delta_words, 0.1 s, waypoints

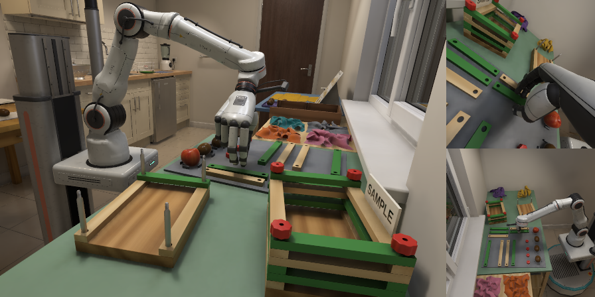R 67 289 776, 1 100 0, -34 0 -94, 29, tips 21 41 176, 34 92 178, 9 91 178, -14 57 94, -30 55 84. Base. Camera 347, 1 32 95, 100 -4 0

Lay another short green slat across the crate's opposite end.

R left 1 down 18 away 2 close 1t500500500i500500500m500499500r500500500l500501499 B500500500
